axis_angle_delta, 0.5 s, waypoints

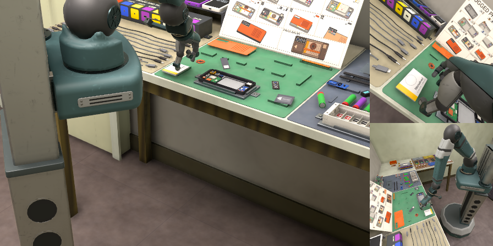R 377 360 35, -8 9 -99, 79 61 -1, 41, tips 16 9 117, 15 85 119, 7 43 74. Base. Camera -100 -1131 767, 26 82 -51, 95 -30 0

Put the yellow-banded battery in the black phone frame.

position: -2.4 2.6 -1.6; rotation: 0.00 0.02 1.00 4.0; gripper: 4.1; thumb: 0.0 0.0 0.0; index: 0.0 0.0 0.0; middle: 0.0 0.0 -0.1
base: 0.0 0.0 0.0
